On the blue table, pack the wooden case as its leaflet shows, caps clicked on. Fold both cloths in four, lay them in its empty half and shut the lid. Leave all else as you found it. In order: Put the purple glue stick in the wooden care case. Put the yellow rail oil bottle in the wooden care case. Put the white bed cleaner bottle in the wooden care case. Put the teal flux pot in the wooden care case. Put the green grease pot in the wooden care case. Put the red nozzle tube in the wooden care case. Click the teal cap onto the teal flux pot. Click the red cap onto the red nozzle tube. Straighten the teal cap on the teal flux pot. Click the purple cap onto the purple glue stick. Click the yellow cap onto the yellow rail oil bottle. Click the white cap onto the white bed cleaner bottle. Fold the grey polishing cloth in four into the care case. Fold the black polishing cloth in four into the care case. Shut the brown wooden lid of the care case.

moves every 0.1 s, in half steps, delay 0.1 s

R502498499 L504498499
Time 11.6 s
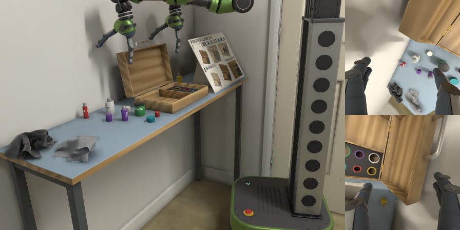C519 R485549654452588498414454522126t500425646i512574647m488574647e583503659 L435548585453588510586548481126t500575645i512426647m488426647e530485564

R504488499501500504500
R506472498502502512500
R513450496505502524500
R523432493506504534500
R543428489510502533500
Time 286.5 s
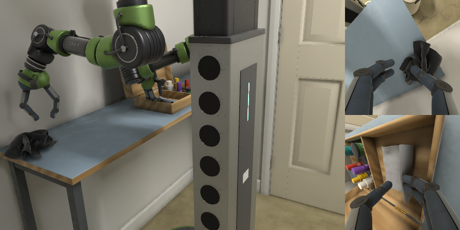C519 R476598588524582551458557429023t500467646i512508646m488508647e533525544 L391580487508600502405509472034t500526646i512475647m488475647e476525444

hold
Ri500499501m500496500
Ri500498500
Ri500497500m500498500
Ri500498500
Ri500501500m500501500
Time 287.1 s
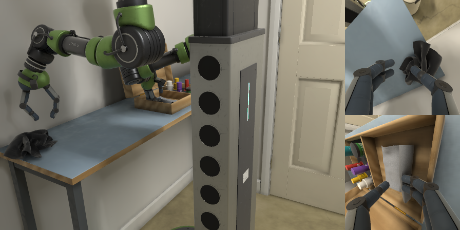C519 R476599588525582551458557429025t500463646i512506647m488505646e533525544 L391580487509600503405509472034t500526646i512475647m488475647e476525444

Ri500503499
Ri500505499m500502500
Ri500507500
Ri500509502m500501500
Ri500511504
hold
R502494496497500502500i500509504m500499500
R501484494491502505500i500507503
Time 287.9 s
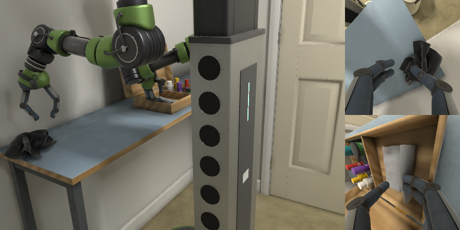C519 R476598588525582551458557429027t500463646i512509646m488506646e533525544 L391580487508600502405509472034t500526646i512475647m488475647e476525444

R502476499483504508500i500505503
R504472505474506512500i500499500
R510478513467506516500i500495498m500501500
R516484521464506518500i500494498m500502501
R518490526462506519500i500496498
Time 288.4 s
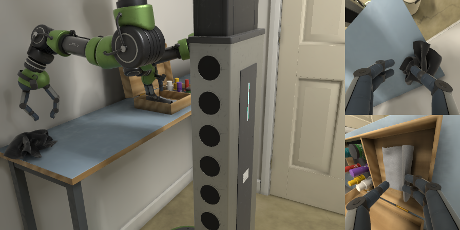C519 R476595588521589540454545424029t500463646i512512649m488506646e537525543 L391580487509600503405509472034t500526646i512475647m488475647e476525444

R521494530462506519500
R519496528465504520500m500501500
R518496524469504519500i500499500
R515496519475502517500
R511498514480502513500
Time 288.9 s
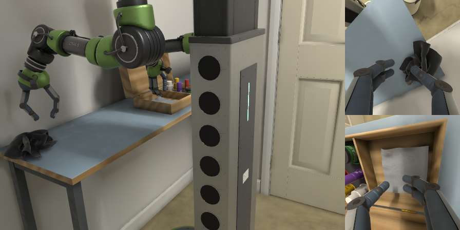C519 R479594593510598516447519417028t500463646i512508647m488508647e542524537 L391580487509600503405509472034t500526646i512475647m488475647e476525444

R507498509
hold
hold
R503500500
hold
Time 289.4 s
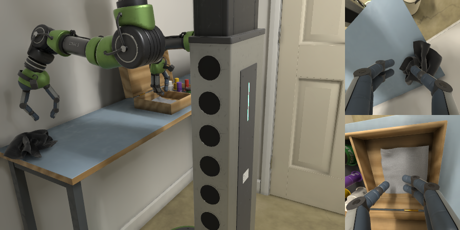C519 R480594595505600507445509417027t500463646i512508647m488508647e542524534 L391580487509600502405509472034t500526646i512475647m488475647e476525444

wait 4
R500500497
hold
hold
R502500499
hold
hold
R498492491498494501500t500508500i500503500m500503500 L500500497t500492500i500508500m500508500
R491482482497486502500t500512500 L498502494t500488500i500512500m500512500
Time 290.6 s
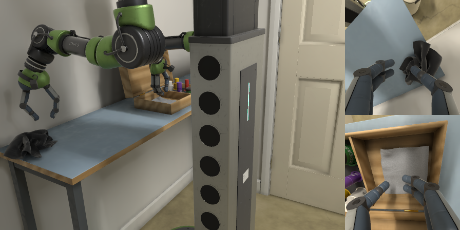C519 R480594595505600507445509417027t500463646i512508647m488508647e542524534 L391580487509600502405509472033t500526646i512475647m488476647e476525444

R482472471495474504500t500512500 L496506488t500487500i500512500m500512500
R475468461494464502500t500512500 L493508485t500496499i500503499m500503499
R467472455494458502500t500512500 L493510485501500502500t500490496i500508497m500508497
R462478448496456501500t500512500 L492512486t500497499i500502499m500502499
R458486446497454502500t500504498i500496498m500496498 L493512488500500503500t500491497i500507498m500507498
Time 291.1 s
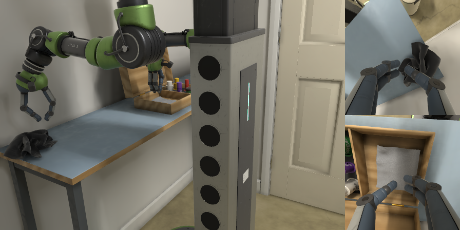C519 R476590589503600505462506408011t500482646i512511647m488511647e546523534 L390582485508600503405509472005t500511644i512488645m488489645e476525445

R457492445497454502500t500503500i500500499m500499500 L494512489t500487494i500511496m500510496
R455496446497454502500t500505498i500497499m500497499 L494512489t500484492i500513495m500513495
R454498444496454501500t500512495i500493497m500493497 L496512488500500503500t500505503i500497502m500497502
R454500444496454501500t500501501i500501501m500502501 L496512488t500507504
R456500443497454500500t500501500i500499500m500499500 L495512491500500503500t500509505i500495503m500495503
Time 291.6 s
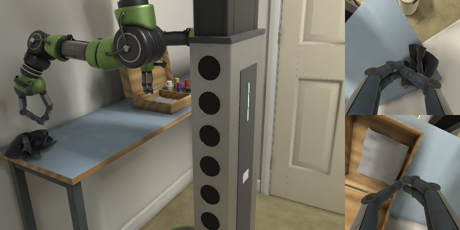C519 R468588578501600503492504400000t500493642i512506645m488505645e549522538 L388584483507600503404508472000t500504642i512493644m488494644e477525445

R456500443498454501500t500495503i500505502m500505502 L495512491500500503500
R456500443498456501500 L495512491t500503501
R454498444497456502500 L494512489500500503500
R454498444496456501500 L494512489
R454498444497454500500 L497512490498500504500
